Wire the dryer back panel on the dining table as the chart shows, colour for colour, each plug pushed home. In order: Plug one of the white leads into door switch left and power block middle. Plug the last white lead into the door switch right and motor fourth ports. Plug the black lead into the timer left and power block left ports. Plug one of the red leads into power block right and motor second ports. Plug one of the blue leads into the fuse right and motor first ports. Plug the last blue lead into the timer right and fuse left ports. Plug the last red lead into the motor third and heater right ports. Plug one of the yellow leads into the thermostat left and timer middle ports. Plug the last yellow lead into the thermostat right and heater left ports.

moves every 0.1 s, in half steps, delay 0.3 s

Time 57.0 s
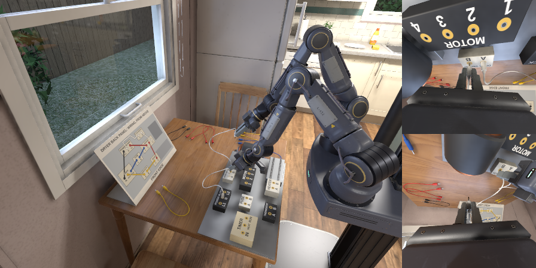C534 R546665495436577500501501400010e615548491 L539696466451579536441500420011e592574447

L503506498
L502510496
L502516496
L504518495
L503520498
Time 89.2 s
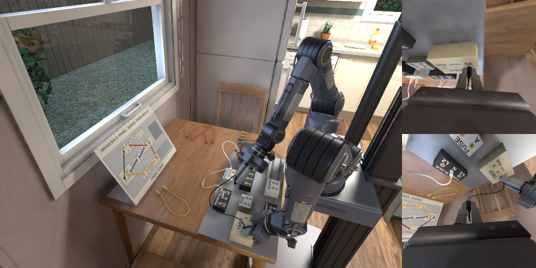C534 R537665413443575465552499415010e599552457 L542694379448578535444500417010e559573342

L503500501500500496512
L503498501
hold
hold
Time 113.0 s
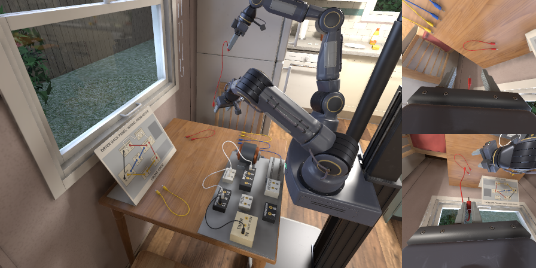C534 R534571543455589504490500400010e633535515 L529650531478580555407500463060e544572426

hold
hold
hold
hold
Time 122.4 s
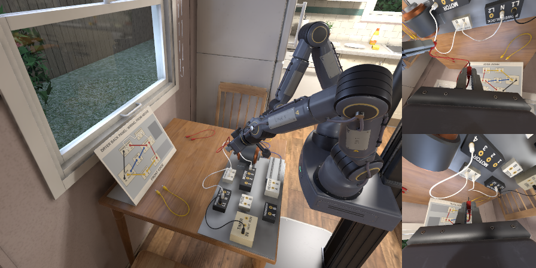C534 R550662467438576480532501405010e612546497 L530645439462576553433517428011e584547361

R503504493e492506495 L501512487498496501500
R504504491499498503500e491504494 L499514484498494504500
R504506491e491506494 L498514485498494504500
R503504493e492504495 L500524488497494502500
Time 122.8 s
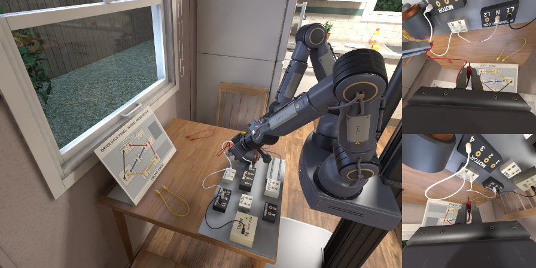C534 R550663465438575479533500405010e610547497 L530649437460576551436516425011e586542372

L501548487495490503500
L499566487493486507500
L495580489489484509500
L496588490488486510500
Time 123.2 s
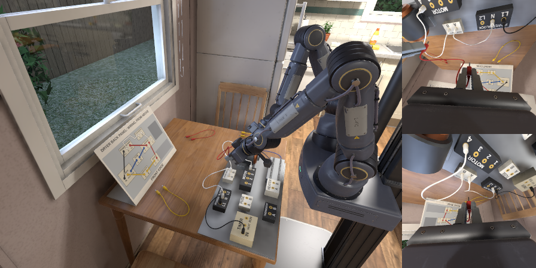C534 R551665463437575478533500406010e608548495 L530654433456576548438514422011e585540381

L500592493490490506500
L501594494493492504500
L502584499
L503566501
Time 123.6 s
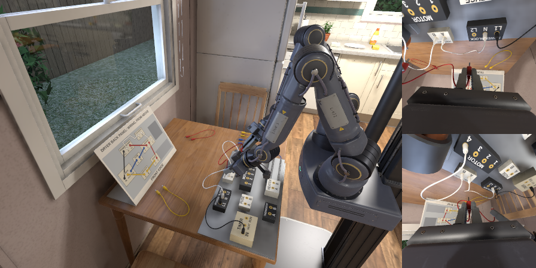C534 R550665463437575478533500406010e608548495 L529673431447576536447503415011e570553412

L504542500500500500500
L504522500
hold
L501500502
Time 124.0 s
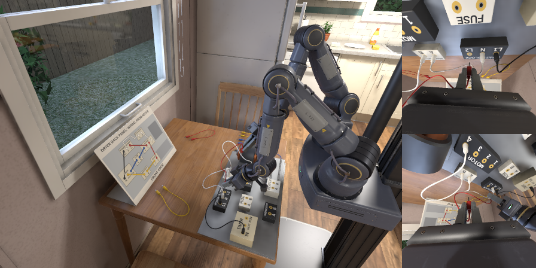C534 R550665463437575478533500406010e608548495 L529689431445576533449501414011e561566421

hold
hold
hold
hold
hold
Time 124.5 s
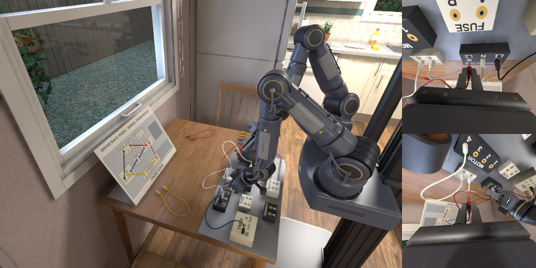C534 R551665463437575478533500406010e608548495 L529692431445577533449501414011e559570423

R501500502 L503498501
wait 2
R503498501 L503500501
L504502502
L504504502
L503508501
L502512499
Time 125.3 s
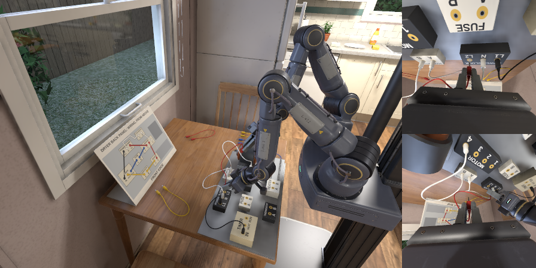C534 R551665463437575478533500406010e608548496 L529692431445576533449501414011e559570423

L502516499
L504520500
L504522500
L504520500
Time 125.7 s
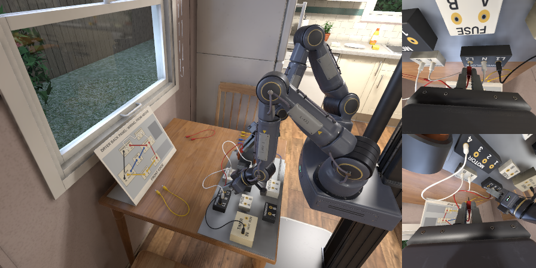C534 R551665463437575478533500406010e608548496 L529694431445576533449501414011e558572424

L503520501
L503514501
Le500512512
hold
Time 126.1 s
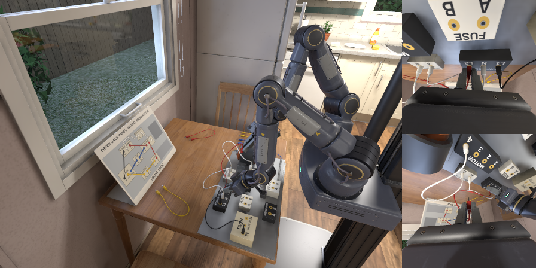C534 R551665463437575478533500406010e608548496 L529697431444576534449500414011e556576425

hold
L503506501
L503500501498500497511
L503498501
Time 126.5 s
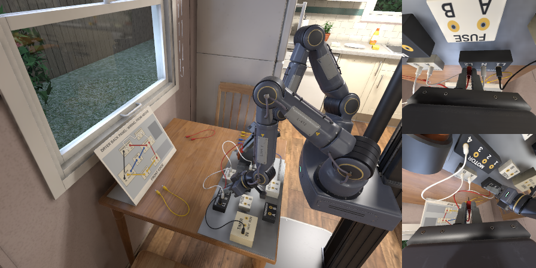C534 R551665463437574478533500406010e608548496 L529697431444575534449500414011e557576426

hold
hold
hold
hold
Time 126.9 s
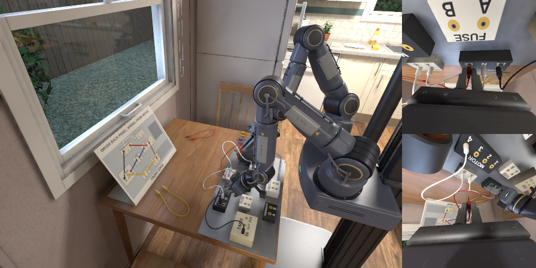C534 R550665463437575478533500406010e608548496 L529697431444576533449500414011e557576426

hold
hold
R505500497 L508490497
R510500489500498500500 L516478492
R522506472500494500500 L527466483
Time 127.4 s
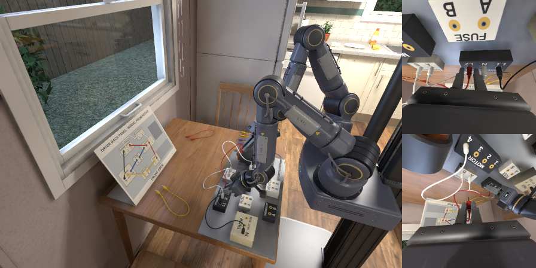C534 R551665463437575478533500406010e608548496 L529697431445577533449500414022e557575426

R534516457500492500500 L535458477
R537536453500488500500 L547456470
R532556461500488500500 L553458464500498500500
R520572475500490500500 L541454460499492498500
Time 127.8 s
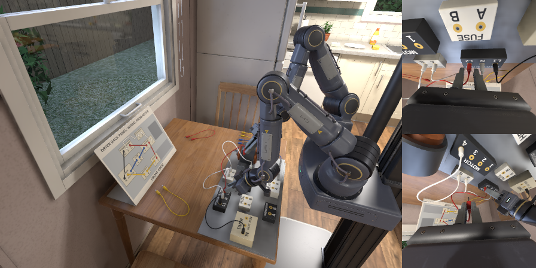C534 R554666459438575476536500407010e608548494 L533692428445577533449500414022e559571424

R510578489500492500500 L520448457497488495500
R505570497500494500500 L504452462496486493500
R504552500 L497466473497488495500
R503532501 L498480485
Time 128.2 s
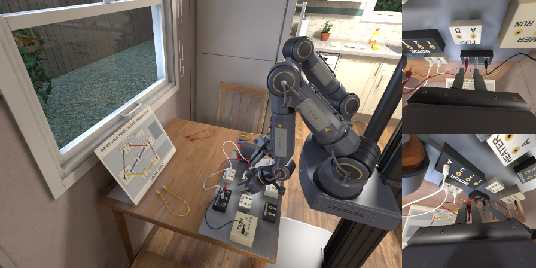C534 R559679452440575472543501410010e597557488 L543681420444578530453500412022e564562418

R503514501
hold
R501500502
hold
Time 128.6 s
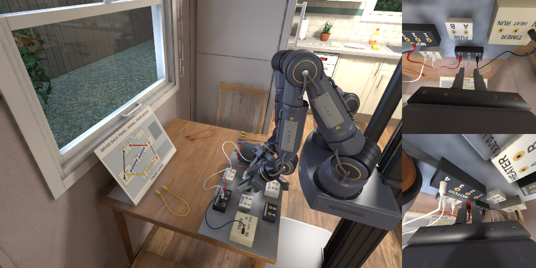C534 R559690452441575470545501411010e587570487 L542675415445580525458500409022e572551410

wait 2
R501500502
R501504502
R500510500
R502514499
R504516500
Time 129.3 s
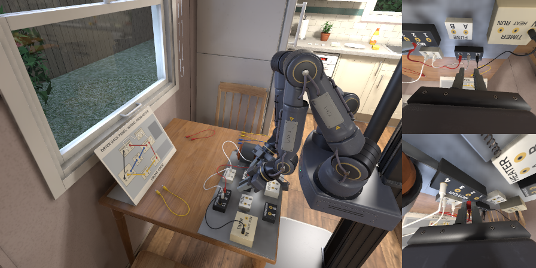C534 R559690452441575471545501411010e587571487 L542675415445580525458500409022e572551410

R504518502
R504522502
R504520502
R504522502
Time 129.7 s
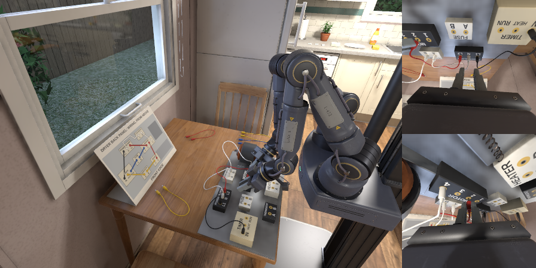C534 R559693452440575470545501411010e585574487 L542675415445580525458500409022e572551410

hold
hold
R504506502
R503500501502500496512
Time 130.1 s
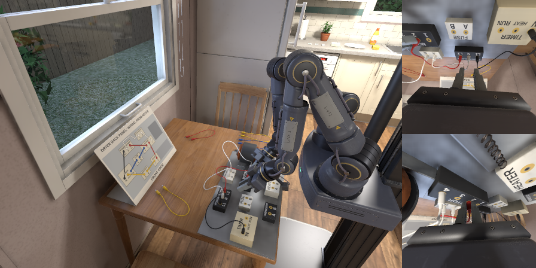C534 R559695452439574470545501411010e583577487 L542675415445580525458500409022e571551410

R503498501
hold
hold
L503498501
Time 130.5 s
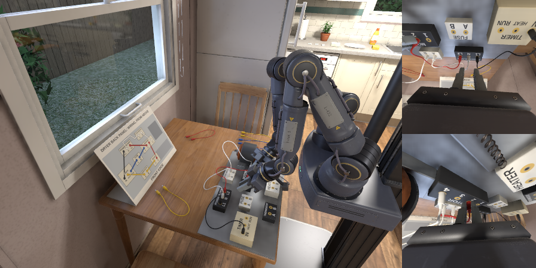C534 R559695452440574470545500411010e583577487 L542675415445580525458500409022e572551410

hold
hold
hold
R509490504
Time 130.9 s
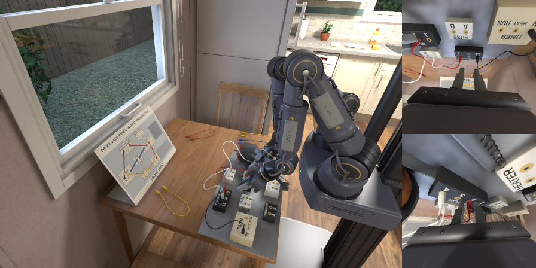C534 R559695452440575470545501411022e584576487 L542675415445580525458500409022e572551410

R517480508
R527468513
R540460517
R551458524
R558462527
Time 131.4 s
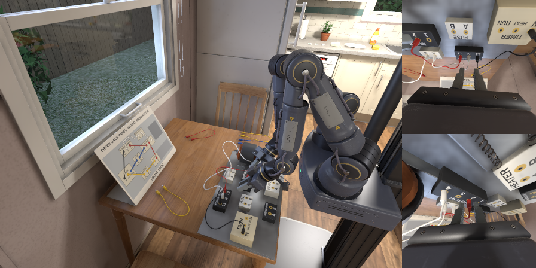C534 R562692453441575470545501411022e585574487 L542675415445580525458500409022e572551410

R548472524
R534482516
R520492509
hold
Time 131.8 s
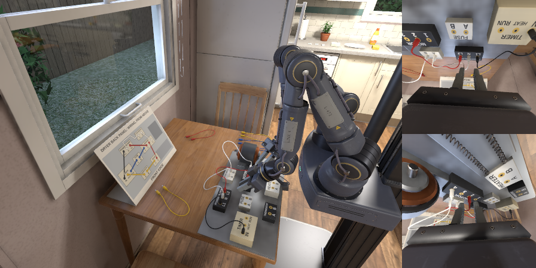C534 R574683459440575470545501411022e591565493 L542675415445580525458500409022e572551410

hold
hold
B499500500
B490500500
B475500500
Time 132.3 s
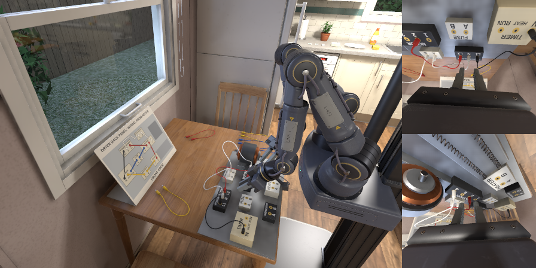C534 R576682460440575470545501411022e591565494 L542675415445580525458500409022e572551410

R508496497 B462500501
B456501501
L503498501500498500500 B460501501
B470500501
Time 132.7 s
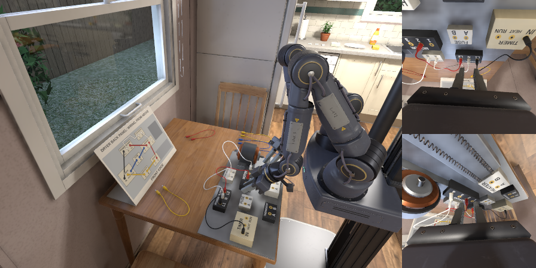C534 R582683458441575470545500411022e596565492 L549675413445580525458500409022e576551408

B485500500
hold
L496502500
hold
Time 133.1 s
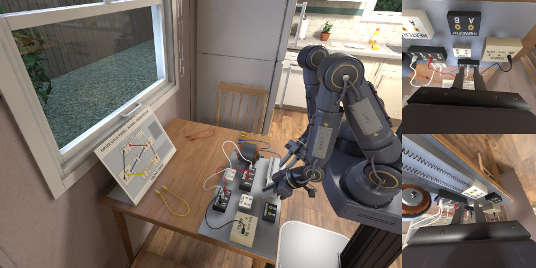C534 R598682451440575470545501411022e612565486 L564675407445580525459500409022e593551402

hold
hold
hold
hold
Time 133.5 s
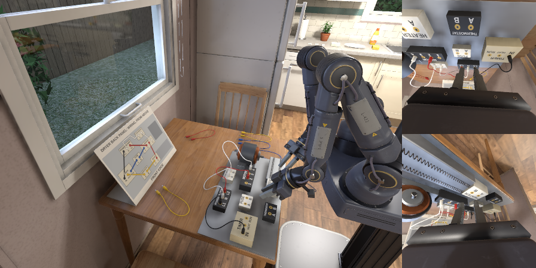C534 R597682452441575470545501411022e612565486 L563675407445580525459500409022e593551402

R499492513503496501518
R494484528508492505500
R488476541517482508500
R486474549526472512500
R484474553530466514500
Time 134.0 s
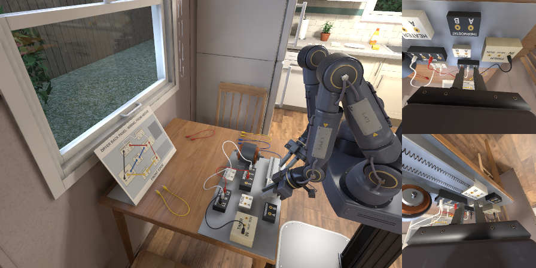C534 R597682453441575470546502411022e613564487 L563675407445580525459500409022e593551402

R484476553531462516500
R483480556534460516500
R485486555533460515500
R484490553530460514500
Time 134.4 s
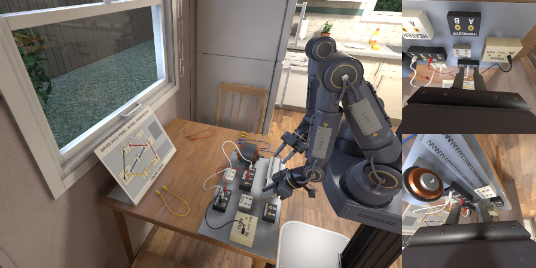C534 R593677463440575472561520424040e621556491 L563675407445580525459500409022e593551402

R483494556530460514500
R483500556530460514500
R484502553529460515500
R485504555529460515500
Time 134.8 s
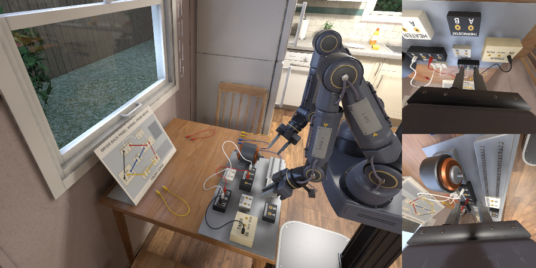C534 R589673475440575471577544454040e628552497 L563675407445580525459500409022e593551402

R485508555529462515500
R484510553531462516500
R482510554532460517500e483518506
R482510554532462520500e479522508
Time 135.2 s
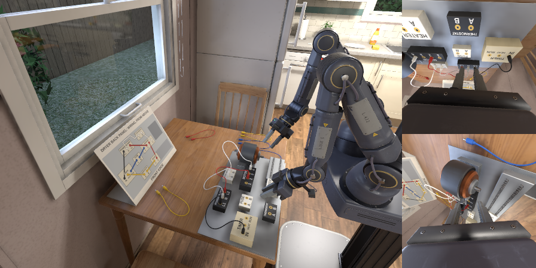C534 R585674487441575470580559491040e629552503 L563675407445580525459500409022e593551402

R484510553532464520500e480524510
R483512556535464521500
R482514554536466522500
R481514555539468525500
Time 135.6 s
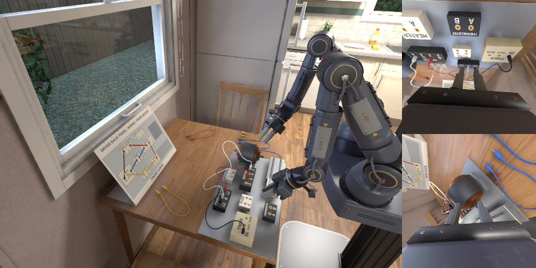C534 R581677501439574470566568534040e625557506 L563675407445580525459500409022e593551402

R481514555542472525500
R481516555548476524500
R479518556553482521500
R476522556558488517500
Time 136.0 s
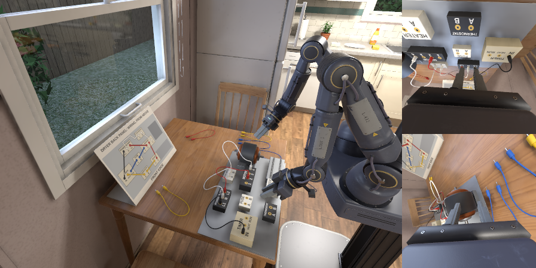C534 R576680513434571475541562567040e620564509 L563675407445580525459500409022e593551402

R478526554564492514500e444550450
R475534547562494508500
R474542538553498502500
R479542523535502499500
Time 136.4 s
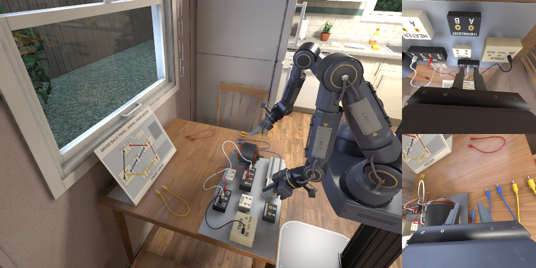C534 R571685526426567494524534591040e611573503 L564675407445580525459500409022e593551402

R486536511519506500500
R493520504507504500500
hold
hold
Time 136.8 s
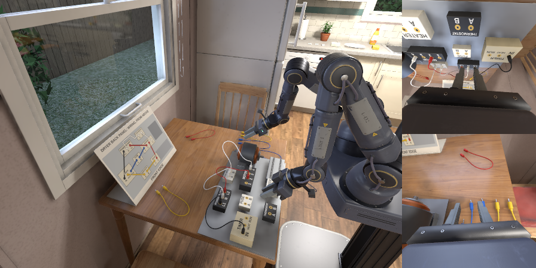C534 R566693533425565514521503598040e603583494 L563675407445580525459500409022e593551402

hold
R497508499500500500488
R493518500500498500500
R491528501499494498500
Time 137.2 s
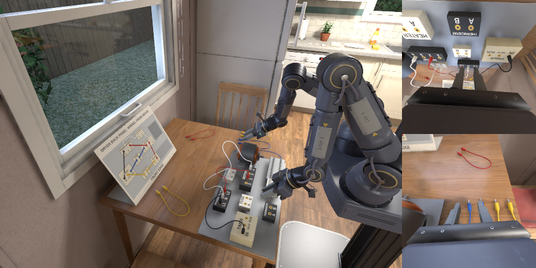C534 R565696533425564518523500597040e602587492 L563675407445580525459500409022e593551402

R490534504499494498500
R492532503500496500500
R496526500
R496516500
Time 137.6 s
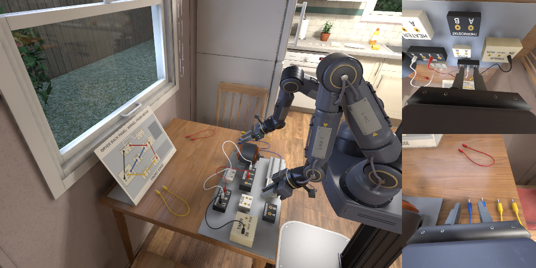C534 R563701534425565515520500598034e600590493 L563675407445580525459500409022e593551402

R497510499
R500504500
hold
hold
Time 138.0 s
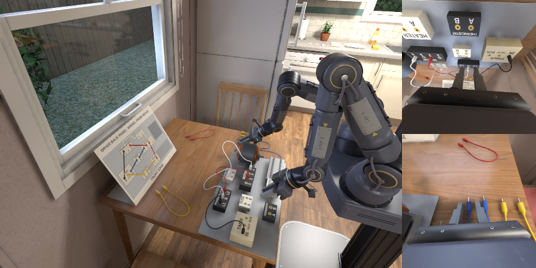C534 R561706534425565514519500598028e599597494 L563675407445580525459500409022e593551402

R502498499500500500472
hold
hold
hold
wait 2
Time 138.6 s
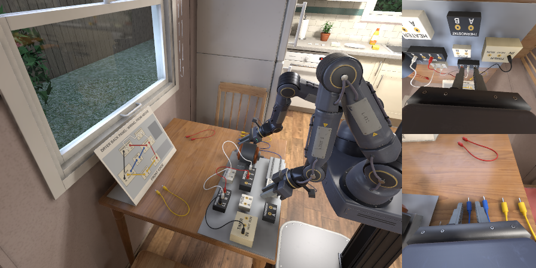C534 R561706534425565514519500598028e599597494 L563675407445580525459500409022e593551402

hold
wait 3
R502488499
R502472499
R500448500500502500500
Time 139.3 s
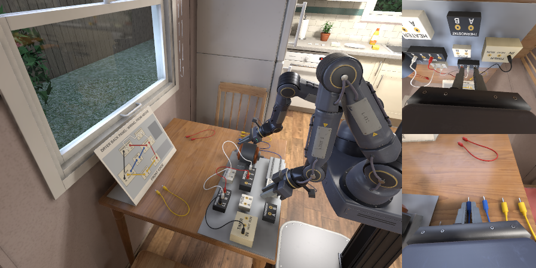C534 R561706534425565514519500598010e599597494 L563675407445580525459500409022e593551402

R503428501496506500500
R503418501486514500500
R503414501475524502500
R503418498468532502500e560402523
